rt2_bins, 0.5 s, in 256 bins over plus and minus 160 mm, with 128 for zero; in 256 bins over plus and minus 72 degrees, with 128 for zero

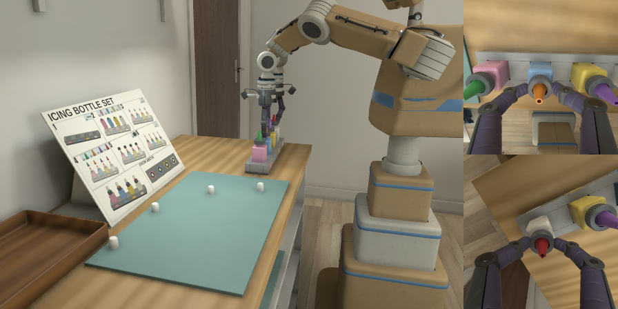R 461 -93 113, 0 0 -100, 46 89 0, 28, tips 0 -21 145, 0 24 146. L 464 82 112, 0 0 -100, 6 -100 0, 28, tips 0 21 145, 0 -23 146. Base. Camera 248 1306 425, 25 -92 -30, -96 -26 0

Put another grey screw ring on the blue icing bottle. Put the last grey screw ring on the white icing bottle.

0 128 128 128 128 128 67 228 128 128 128 128 128 128 128 128 128 128 128 65 229 128 128 128 128 128 128 128 128 128
